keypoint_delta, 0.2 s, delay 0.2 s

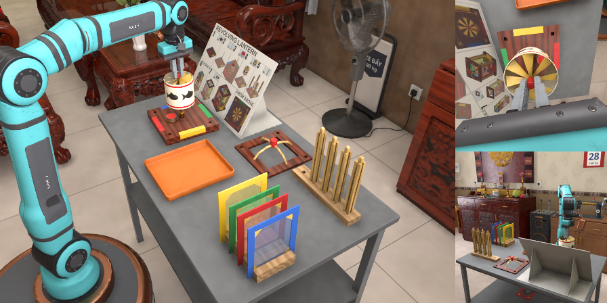R -181 703 1305, 0 100 0, -83 0 -56, 14. Base. Camera 918, -1 63 78, 100 1 0

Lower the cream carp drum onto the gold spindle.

R500511500489500492511500507 B500500500
